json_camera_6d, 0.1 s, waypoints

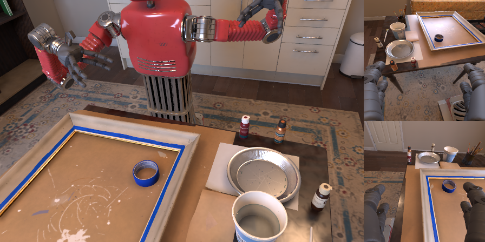R -302 -175 940, 84 54 -4, -38 53 -76, 126, tips 18 -74 147, 18 74 147, -18 74 147, -18 -74 147. L 287 -356 971, -41 90 -16, -85 -31 43, 126, tips 18 74 147, 18 -74 147, -18 -74 147, -18 74 147. Camera 714, -7 -76 -64
{"right": {"position": [-0.302, -0.175, 0.940], "rotation": [0.391, -0.651, -0.651, -0.378, 0.531, -0.758], "gripper": 0.126, "thumb": [0.018, -0.074, 0.147], "index": [0.018, 0.074, 0.147], "middle": [-0.018, 0.074, 0.147], "ring": [-0.018, -0.074, 0.147]}, "left": {"position": [0.287, -0.356, 0.971], "rotation": [-0.334, -0.311, -0.890, -0.848, -0.314, 0.428], "gripper": 0.126, "thumb": [0.018, 0.074, 0.147], "index": [0.018, -0.074, 0.147], "middle": [-0.018, -0.074, 0.147], "ring": [-0.018, 0.074, 0.147]}}

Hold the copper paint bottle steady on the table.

{"right": {"position": [-0.302, -0.175, 0.940], "rotation": [0.391, -0.651, -0.650, -0.378, 0.530, -0.759], "gripper": 0.126, "thumb": [0.018, -0.074, 0.147], "index": [0.018, 0.074, 0.147], "middle": [-0.018, 0.074, 0.147], "ring": [-0.018, -0.074, 0.147]}, "left": {"position": [0.290, -0.348, 0.957], "rotation": [-0.274, -0.305, -0.912, -0.876, -0.313, 0.368], "gripper": 0.126, "thumb": [0.018, 0.074, 0.147], "index": [0.018, -0.074, 0.147], "middle": [-0.018, -0.074, 0.147], "ring": [-0.018, 0.074, 0.147]}}
